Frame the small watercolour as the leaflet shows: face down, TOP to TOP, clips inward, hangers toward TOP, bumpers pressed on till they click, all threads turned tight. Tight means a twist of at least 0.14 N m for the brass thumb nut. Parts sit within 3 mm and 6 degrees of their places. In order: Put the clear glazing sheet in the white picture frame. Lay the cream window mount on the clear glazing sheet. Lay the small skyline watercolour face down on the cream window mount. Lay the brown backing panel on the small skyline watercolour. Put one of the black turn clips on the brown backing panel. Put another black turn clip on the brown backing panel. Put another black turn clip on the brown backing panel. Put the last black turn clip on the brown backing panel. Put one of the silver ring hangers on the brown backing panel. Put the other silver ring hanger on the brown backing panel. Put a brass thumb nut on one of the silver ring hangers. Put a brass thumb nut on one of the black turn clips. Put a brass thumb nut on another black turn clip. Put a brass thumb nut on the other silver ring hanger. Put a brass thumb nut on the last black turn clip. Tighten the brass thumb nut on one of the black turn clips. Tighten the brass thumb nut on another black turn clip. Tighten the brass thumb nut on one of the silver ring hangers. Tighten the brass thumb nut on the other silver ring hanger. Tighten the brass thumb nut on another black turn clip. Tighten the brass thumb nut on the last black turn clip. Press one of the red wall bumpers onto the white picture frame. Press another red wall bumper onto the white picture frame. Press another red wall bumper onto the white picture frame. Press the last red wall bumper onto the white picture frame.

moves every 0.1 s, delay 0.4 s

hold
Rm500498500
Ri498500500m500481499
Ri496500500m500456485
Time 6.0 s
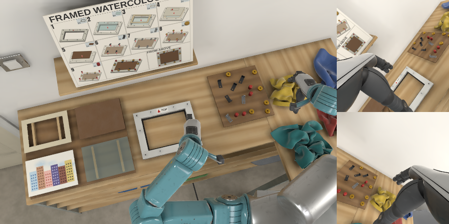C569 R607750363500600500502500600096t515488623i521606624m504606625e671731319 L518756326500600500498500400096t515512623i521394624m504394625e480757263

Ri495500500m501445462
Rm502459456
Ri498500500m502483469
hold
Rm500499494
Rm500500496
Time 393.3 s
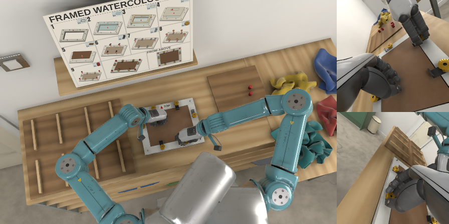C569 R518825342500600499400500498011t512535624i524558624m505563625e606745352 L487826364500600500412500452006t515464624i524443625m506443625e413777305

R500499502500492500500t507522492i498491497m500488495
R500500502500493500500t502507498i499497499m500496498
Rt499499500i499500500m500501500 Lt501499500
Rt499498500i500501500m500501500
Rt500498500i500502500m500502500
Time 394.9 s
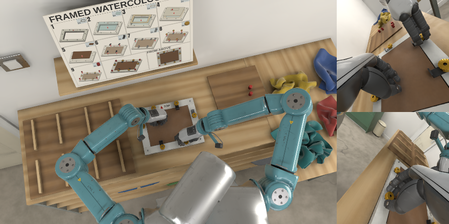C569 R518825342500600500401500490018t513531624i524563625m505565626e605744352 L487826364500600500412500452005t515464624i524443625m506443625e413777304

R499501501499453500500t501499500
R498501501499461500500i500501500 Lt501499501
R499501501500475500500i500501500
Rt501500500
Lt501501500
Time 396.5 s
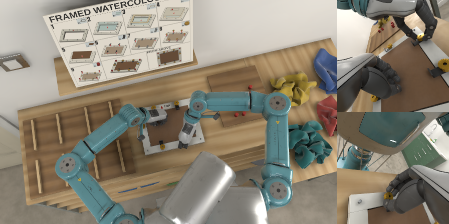C569 R517825343500600499450499413016t515530624i524562625m506562626e595766357 L487826364500600500412500452005t515463624i524443625m506443625e413777304

R501501501500524500500t501517494i499492497m500491496
R500500501500526500500t502516495m500492497 Lt500503501
R500500501500526500500t504516495m500491497 Lt500504501
R500500501500526500500
R499501502500526500500t507518494i497492497m499488495e513484495
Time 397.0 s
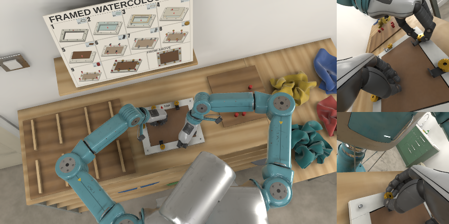C569 R517825343500600500435500424012t514533624i524560625m506560625e598764356 L487826364500600500412500452004t515463624i524443625m506443625e413777304

R499501502500527500500t509521493i497490497m499487494
R500501502500527499500t510522492i497489496m499486494 Li501499500
R501501500500526499500i497487495m500490495
R501500499500519500500t511521492i497486495 Lt500504501
Rt512521492m500492496 Li500499500
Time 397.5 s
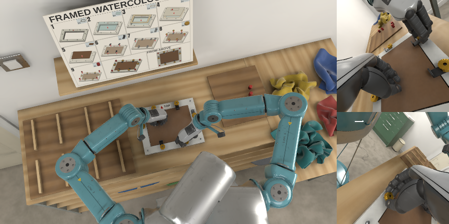C569 R517825343500600500408500462011t510534623i524560625m506560625e607759354 L487826364500600500412500452004t515463624i524443625m506443625e413777304

Lt500505501
hold
Rt514521492m499490496
Li499500500
Rt515521492i496485495
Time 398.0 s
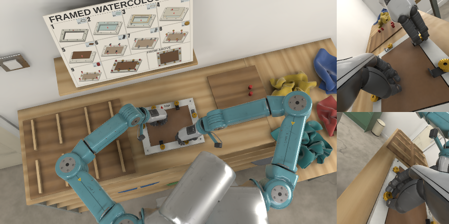C569 R517825343500600500400500492009t509535623i525560625m506558624e609753353 L487826364500600500412500452005t515463624i524442625m506443625e414777304

hold
Rt516523491i496485494 Li500499500
R500501501500493499500t517528487i495482492m499488494 Lt500498500i500501500m500502500
R500501502500482499500t513526489i496484493m499489494 Lt500493498i500503499m500504498
R500501501500482500500t507512496i498492497m500496498
Rt498500500i501499500m501502501 Lm500502499
Rt498499500i501500500m501504501 Lt500496499
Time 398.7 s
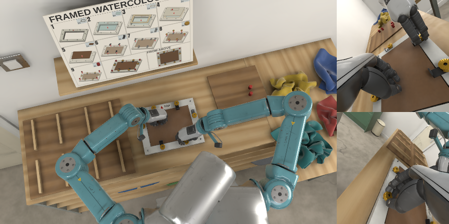C569 R517825343500600500400500491009t510535623i525560626m506557625e609753353 L487826364500600500412500452006t515463624i523442625m506443625e414777304

R500501500499500499500t498499500i500501500m501504501 Lt500497499m500499500
R500501501t499498499i499502499m500504500 Lm500499500
Rt500496500i499503500m500504500 Lt500499500
Rt503495500i499504500m500506500 Lt501498500
Rt504497501i499502500
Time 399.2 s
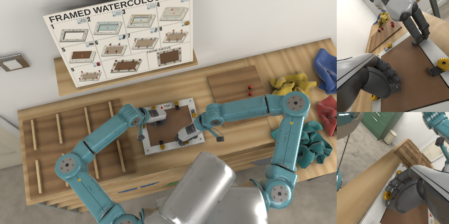C569 R517825344500600500404500472012t510533624i526562626m506558625e608755353 L487826363500600500412500452000t515460623i523445624m506447624e413777304

Rt504499501
hold
R500500501501490500500i500499500 Lt501500500i500499501
R500500500501475500500t501500500
R500501499500463500500e483518507 Lt500501501m500499501
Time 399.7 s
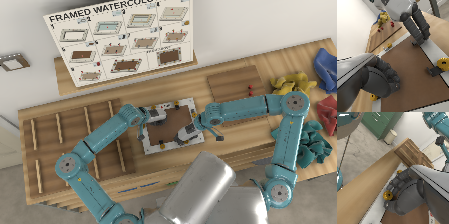C569 R517825344500600499404500472022t513528624i524566625m506565625e607755353 L487826363500600500412500452000t515459623i523446624m506446624e413777304

R500501499500458500500
R500500500500461501500 Lt500502501i501497501
R500500500500469501500 Li501498501
R500500500500481500500e483502503 Lt500503501m500499501
hold
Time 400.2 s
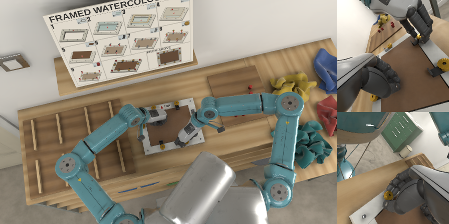C569 R517825343501600500422501438022t515528624i524565625m506566625e604760355 L487826363500600500412500452000t515459623i523446624m506445624e413777304

Lt500503501i500497501
R500501501500500500500
hold
Rt500501500i500499500 Lt500503501
Rt500505500i500495500m500496500
